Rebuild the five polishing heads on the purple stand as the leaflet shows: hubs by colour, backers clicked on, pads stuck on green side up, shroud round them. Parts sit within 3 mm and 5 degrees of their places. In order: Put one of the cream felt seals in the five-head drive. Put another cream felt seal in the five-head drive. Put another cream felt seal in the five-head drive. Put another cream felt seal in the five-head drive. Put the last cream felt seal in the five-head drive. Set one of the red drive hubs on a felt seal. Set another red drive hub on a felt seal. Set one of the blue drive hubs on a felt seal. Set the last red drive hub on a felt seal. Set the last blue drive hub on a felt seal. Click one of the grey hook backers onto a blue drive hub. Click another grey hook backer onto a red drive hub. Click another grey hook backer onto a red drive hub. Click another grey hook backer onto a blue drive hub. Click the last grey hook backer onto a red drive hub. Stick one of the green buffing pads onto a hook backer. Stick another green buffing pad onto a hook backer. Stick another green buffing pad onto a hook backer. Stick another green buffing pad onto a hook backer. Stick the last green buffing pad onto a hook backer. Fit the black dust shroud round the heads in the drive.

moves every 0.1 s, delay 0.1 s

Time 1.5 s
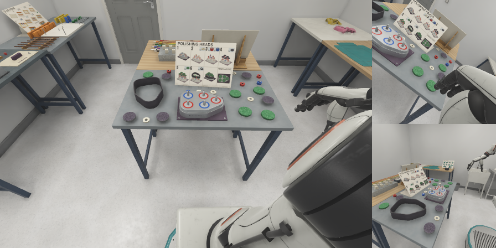C548 R620610348500600500498500600136t521485675i530648677m506649678r482650673l460647646e540532261

hold
Ri499500500m500497500
Ri497500500m500473498r500485502l500497502
Ri494500500m501438479r501441491l502469509
Ri493500499m502424446r502417458l509424494
Rm503446440r503431425l510415454
Rm502478458r502470436l506447436
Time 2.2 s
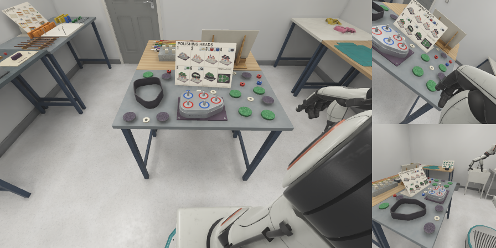C548 R620610348500600500498500600110t521484675i524647677m507584653r483587660l464607655e540532261

Rl501487453
Rm500499491r501500492l500501479
Ri500501500m500500494r501500497l501501493
R499506506t500506501i500496500l501501495
R498517517500499500500t500511501i500490500
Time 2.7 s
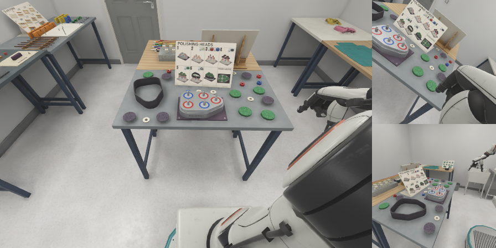C548 R620610348500600500498500600097t521484675i522643678m509562607r486557595l469555587e540532261

R498528527500498500500t500513501i500488500
R497535534t500513500i500489500
R496539538501498500500t500512500i500488500
R496539539t500512500i500488500
R496540540501498499500t500513500i500489500
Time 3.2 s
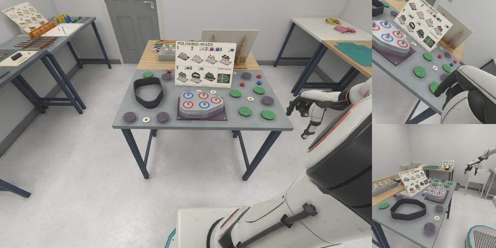C548 R619625363499600499495501600069t522503677i522626678m509562606r486557594l470556585e549532268

R496539539502498499500t500512500i500488494
R496539538502498499500t500510499i500488488
R496538538502498499500t500509494i501488481
R496538538502498499500t500510485i500495489
R497538538502498499500t501508483i501497491
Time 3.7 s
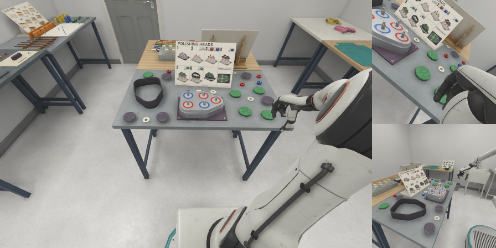C548 R617647385499600499491501600040t522521675i522604665m509562606r486557594l470556585e563538285

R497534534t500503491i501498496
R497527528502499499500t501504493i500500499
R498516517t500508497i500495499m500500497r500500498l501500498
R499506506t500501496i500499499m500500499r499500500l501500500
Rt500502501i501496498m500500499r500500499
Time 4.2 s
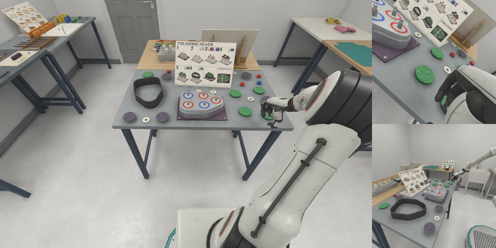C549 R616664401500600499488501599027t523533657i523600657m509562605r486557594l470556584e571546300

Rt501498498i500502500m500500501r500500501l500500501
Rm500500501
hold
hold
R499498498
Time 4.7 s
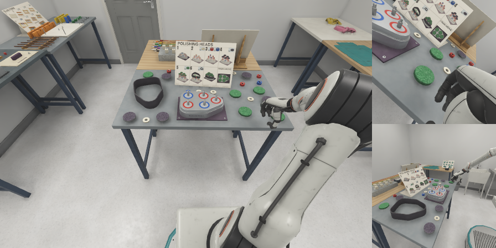C548 R616664402500600500488500599027t524533655i524600656m509562605r486557594l470556585e571546300

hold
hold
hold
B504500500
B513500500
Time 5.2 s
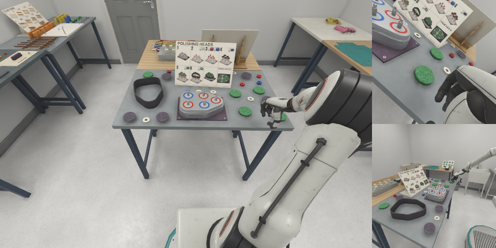C548 R616664401500600500488500599027t524533654i524600656m509562605r486557594l470556585e571546300

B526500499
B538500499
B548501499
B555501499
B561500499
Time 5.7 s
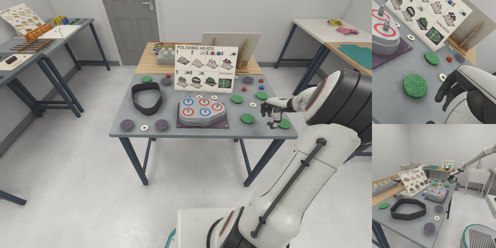C548 R616664402500600501488499599027t524532654i524600656m509562605r486557594l470556585e571546297

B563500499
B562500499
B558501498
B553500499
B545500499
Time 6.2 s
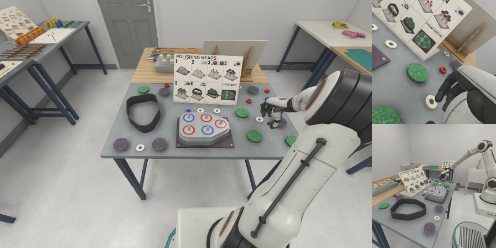C549 R616664401500600500488500599027t524532654i524600656m509562605r486557594l470556585e571546296

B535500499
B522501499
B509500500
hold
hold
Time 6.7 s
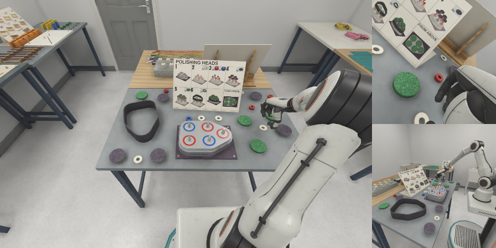C549 R616664401500600500488500599027t524532654i524600656m509562605r486557594l470556585e571545299

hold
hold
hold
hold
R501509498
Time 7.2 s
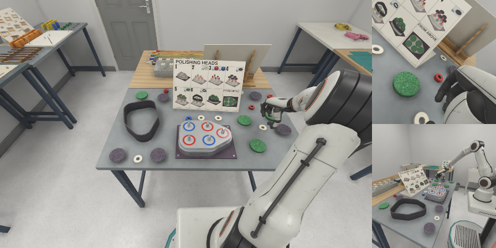C548 R616664401500600500488500599027t524532654i524600656m509562605r486557594l470556585e571546300

R503519498
R504528498500499500500
R504529498
R502526498
R500517499
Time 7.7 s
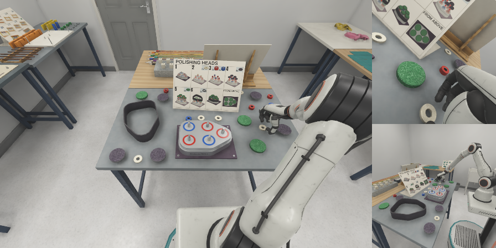C548 R618677401500600500487500599027t524532654i524600656m509562605r486557594l470556585e575550304

R499508499
hold
hold
Rt501507500i500496501
hold
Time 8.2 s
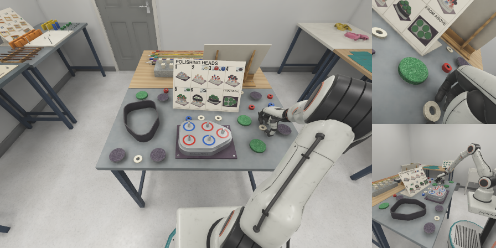C548 R618680401500600501487500599027t524533654i524600656m509562605r486557594l470556585e576551306

R499499498i500496501
Rt499498500i500500501
Rt499500499i500498499m500500498r500500498l500500499
Rt500502499i501497499m500499495r500500496l501500496
Rt500504499i500496499r500500496
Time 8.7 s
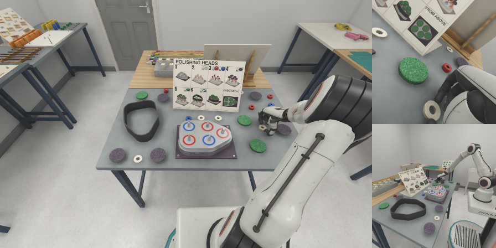C548 R618680401500600500487500599021t524537654i524596656m509562604r486557593l470556584e576551305

Rm500500495r500500496l501501496
Ri500497500m500500495r500500496l501501496
Rr500500496
R499497499m500500496r500501496l500501497
R498487499t501503499i501497499m501501496r499501496l500501497
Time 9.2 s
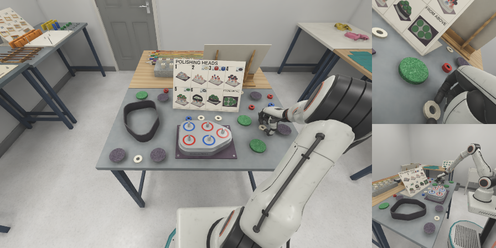C548 R618680401500600500487500599018t524538654i524595656m509561596r486557586l470557578e576551305

R493476499500501500500
R479470497500503500500t500502500i500497499m500501499r499502499
R464471495500505500500i500498500m500501501l500500501
R454475494499507500500r500502501
R449478494499508500500t500503499i500497499
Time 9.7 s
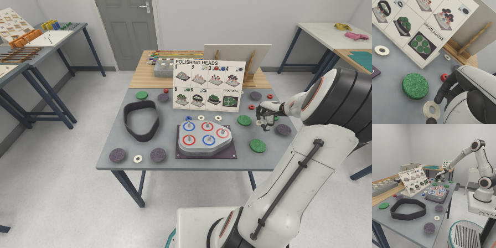C548 R606667400500600501493499600019t524539655i524595656m509563594r486559583l469558576e568544299

R450481493500507500500t501504499i501496499r500501499l501500500
R450481493500507500500m500500499l501500499
R453482494499507500500m500500498r500501498
R456484495499506501500l500500498
R459485495500506501500
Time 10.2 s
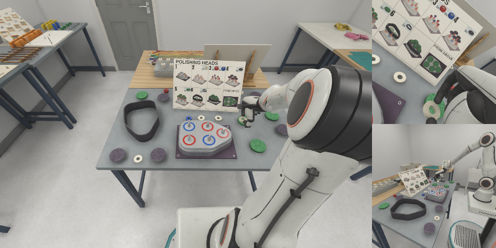C548 R580657397501600500508500600018t524539655i525594656m509563593r486560583l470558575e551535285

R464487494500506501500
R465488494500505501500
R465490492499505501500
R463492489499505501500
R464494487499506501500
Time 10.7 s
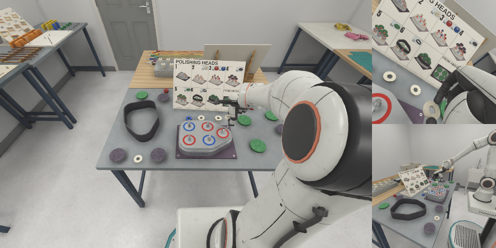C548 R560651393501600501518499598018t524539655i525594656m509563592r486560582l469558574e544533274

R462496484499506501500
R461498481499506500500
R459499478500507500500
R456500476500507501500
R455500475499507501500
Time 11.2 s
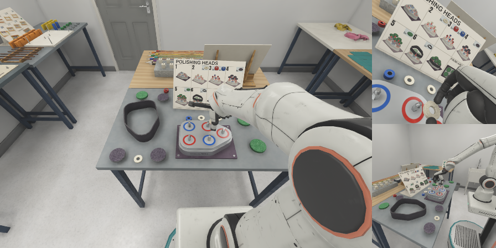C548 R538649383501600501530499595018t524539655i525594656m509563592r486560582l469558574e542532263

R453501474499508501500
R453501475499508501500
R455502475498507501500
R461503478498506501500
R471505484498504501500
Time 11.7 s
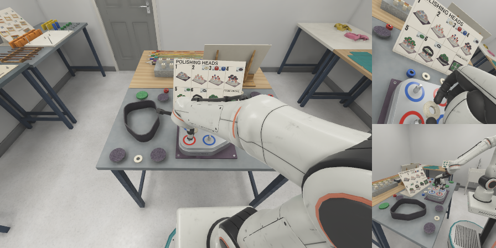C548 R513649370501600502544498590018t524539655i525594656m509563592r486560582l469558574e544532259

R484505491498502501500
R494503496
hold
Ri500497499
R501499500499500501500t500502499i500498499m500500501r500499501l501500501
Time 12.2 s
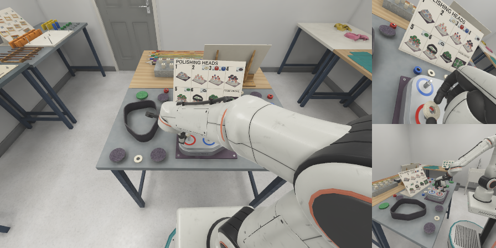C548 R506650367501600501546499589018t524539654i525594656m509563592r486560582l469558574e543532261

Rm500500503r500499502l501500502
Rr500499503l501499503
R505501499m500499503
R511502499
R512506499
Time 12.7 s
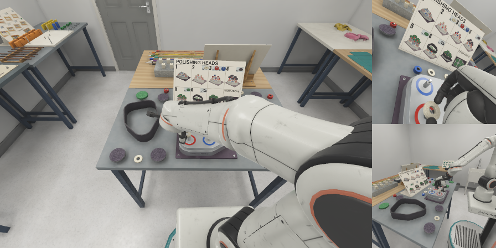C548 R508651367500600500546500589018t524539654i524594656m509562596r486559585l470557577e543532261

R507512499
R503515500
R501516500
R501516499
R501516499
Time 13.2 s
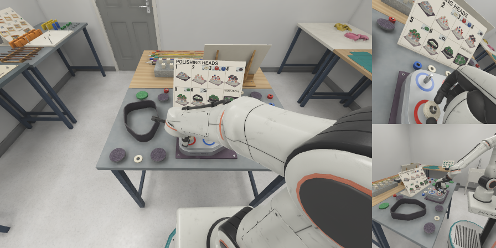C548 R510658367500600500546500589018t524539654i524594656m509562596r486559585l470557577e542532263

R501511499
hold
Rt500502500
hold
hold
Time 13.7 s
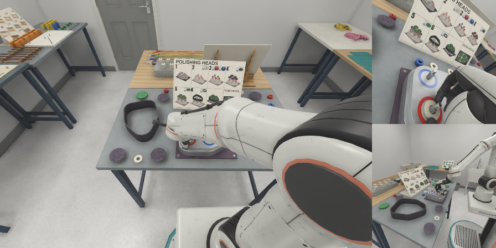C548 R510662367500600500546500589018t524539655i524595656m509562596r486559585l470557577e540532266

Rt500502500i500498500
R500499500t500500499i500499500
Rt500499500i500501500
Rt500498499i500502499
R501498499t500498500i500502500
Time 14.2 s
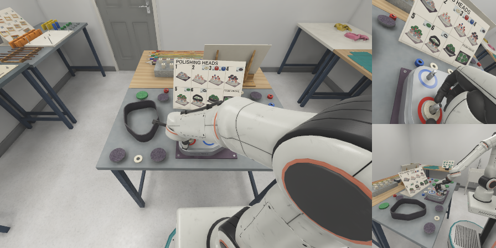C548 R510662367500600500546500589020t524537655i524596657m509562596r486559585l470557577e540532266

R501495499t500497500i500503500
R500485500t500496500i500503500m500500502r500499502l500499502
R497477499500499500500m500500506r500500503l501498503
R483479495500495500500m499500507r499501504l501499505
R468487490500492500500m499500506r500500503l501500505
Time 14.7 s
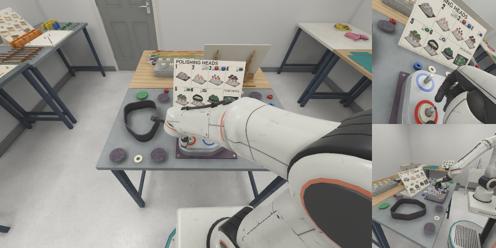C548 R508655366500600500545500589027t524533654i524600656m509562600r486559588l470555579e542532262

R458500488500489500500r500500503
R455510487499487500500t499500500m500500502r500499502l500500502
R454516487499486501500r500499502l500500501
R453517486499487501500r500499502l500500501
R454518486499487501500r500499502
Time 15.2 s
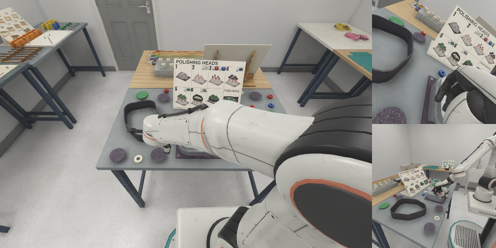C548 R485658360501600500524499597027t523532654i524600656m509562605r486558592l470555584e540532265

R453518486500486502500
R455517487500487502500
R455517486499487501500
R455517487499487501500
R459516488500488502500
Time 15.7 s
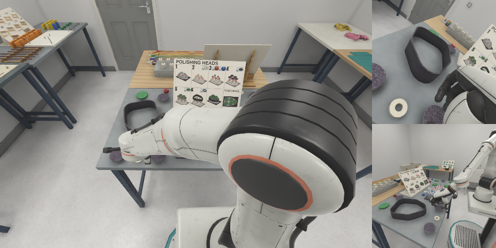C548 R459667353502600500500500600027t523532654i524600656m509562605r486557593l470555585e528534273

R469515491500491502500
R481513494500494502500
R491508497
R499502499499499501500
R501499500
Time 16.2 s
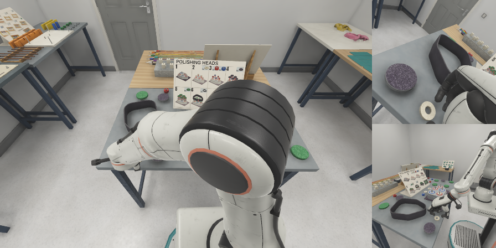C548 R447674349501600500488500599027t523532654i524600656m509562605r486557593l470555585e518537277

hold
hold
hold
R502500500
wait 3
R500505503
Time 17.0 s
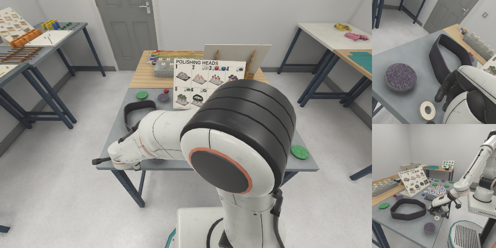C548 R447674349500600500487500599027t523532654i524600656m509562605r486557593l470555585e518537277

R498512505
R498514504
R500511501
R501506500
Ri499500500
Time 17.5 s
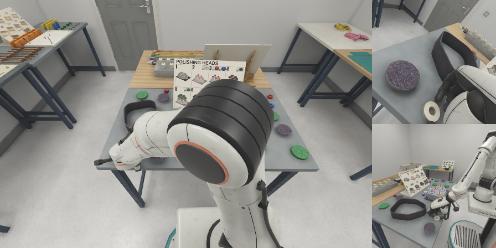C548 R446679351501600499487501599027t523532654i524600656m509562605r486557593l470555585e514539280

Ri499501501
R501500499
Rt501505500i500498501
R501501499t501507500i500496501
hold
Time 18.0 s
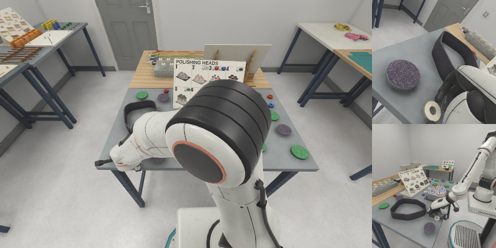C548 R446679351500600500487500599024t523535654i524599656m509562605r486557593l470555585e514539281

R501502499500500500500t501504500i501496500
Rt500499500i500499500
Rt500501499i501497499m500500497r500500497l501501497
Ri500497499m500499495r500500496l501501496
R502501499t500503499i500497500r500500496
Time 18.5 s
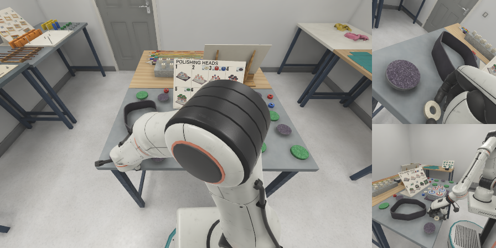C548 R446680351500600500488500599020t524538654i524596655m509562604r486557592l470556583e513539281

Rm500500495r500500496l501501496
Rm500500495r500500496
Ri500497500r500501496l500501497
R501499499t500503500m500500496r500501496l500500497
R502488499500499500500m500501496l500501497
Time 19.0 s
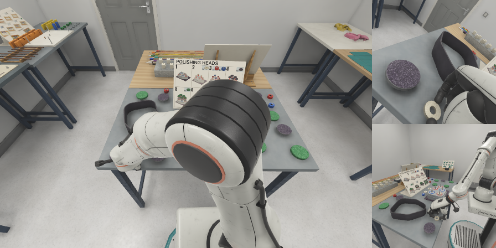C548 R446680351500600500487500599018t524538654i524595655m509561596r486558585l470557577e514539281

R503474501500498500500r499501497l500501497
R508460504500496500500t500504499i500497499m500502498r499502498
R513453507500492500500
R517450510500489500500
R519452512499488500500
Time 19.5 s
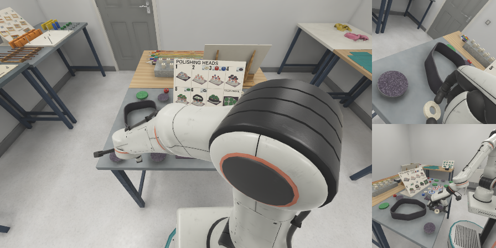C548 R450662353500600501478499598019t524539654i524595656m509563592r486560582l469559574e526534274

R521457513499489500500
R522464513500489500500
R523472514500489500500
R525481515500491499500
R528488517500491499500
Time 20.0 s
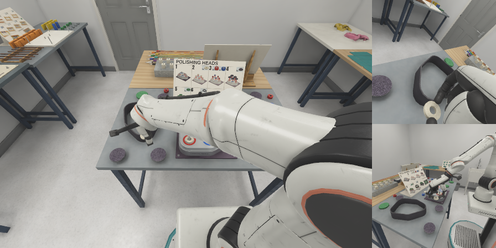C548 R462642361500600500459500591018t524539654i524595656m509563592r486560582l469559574e541532263

R528491517500491500500
R529495517500492500500
R530498518500492500500
R531499519500492500500
R532499519501492500500
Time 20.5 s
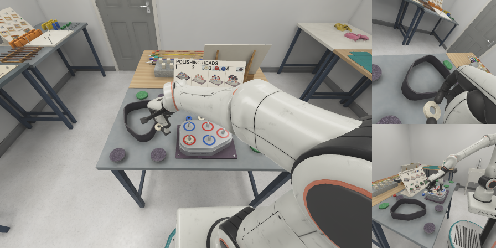C548 R477639370500600500445500583018t524539654i524595656m509563592r486560582l469559574e543532261

R533500520501491499500
R536502521500490499500
R540504524500489500500
R542507525500489500500
R543513526501488499500
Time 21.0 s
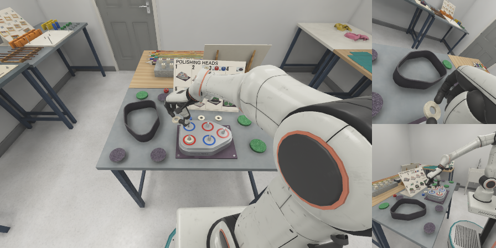C548 R497640382499600500430500572018t524539654i524594656m509563592r486560582l469559574e541532269

R537519522501489499500
R524522514500493499500
R512519506500497499500
R504510501
hold
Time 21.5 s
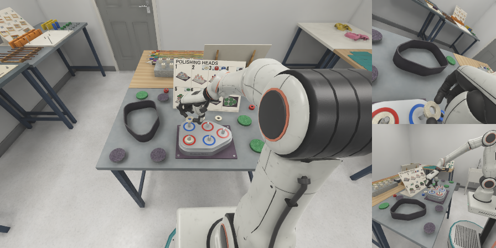C548 R510650390500600499421500561018t524539654i524594656m509563592r486560582l469559574e541535284

hold
hold
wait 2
R500499498
hold
hold
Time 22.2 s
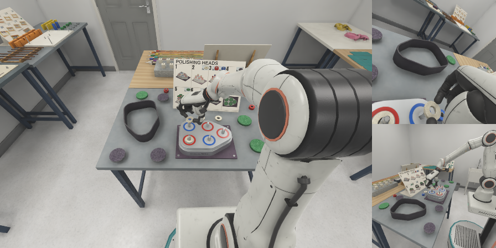C548 R510650390500600500421500562018t524539654i524594656m509563592r486560582l469559574e541535284

R499506500
R498512500500499501500
R499515500
R501513500t501503499
R501514499
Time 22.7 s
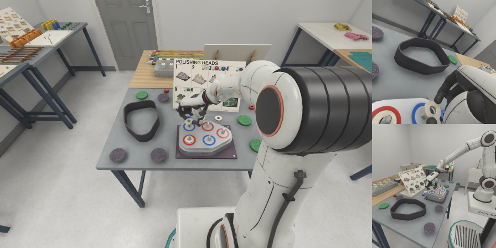C548 R509654391500600500421500561018t524539654i524594656m509563592r486560582l469559574e541536287

R501513499
R500514499
R500512499
R500506499
hold
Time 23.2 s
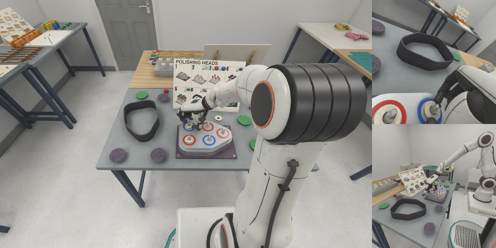C548 R509662391500600500421500561019t524539654i524594656m509563592r486560582l469559574e541537291

hold
Rt501503499
Rt500501500i500499500
Rt500499500i500501500
R500499499t500499500i500501500
R500498499t500498500i500502500
R501495499t500498500i500502500
R501486501t499496500i499504500
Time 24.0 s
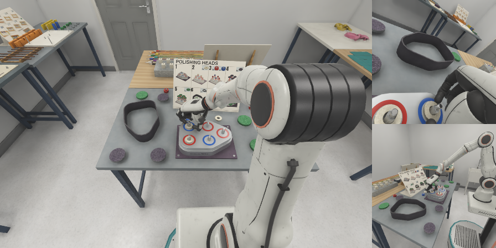C548 R509662390500600500421500561023t524536654i524597656m509563592r486560582l469559574e541537291

R501478505m500499504r500499503l500499502
R503482521500499500500m500499508r500497505l501497504
R505492537500498500500m500499510r501496505l501497505
R508502546500498500500m500500508r500497505l501497504
R510510546500497500500m500500505r500500503l500500502
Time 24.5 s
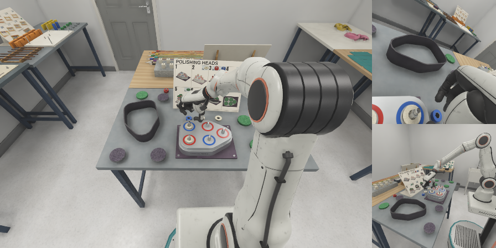C548 R511655402500600500419500559027t523532654i523600656m509562601r486556587l470555579e541538295

R516518540500497500500m500500503r500500503l501500503
R523523533501498500500r500500503
R529526523502498500500r500500503l501500503
R532528513502498500500r500501502
R525525505r500501502l500501502
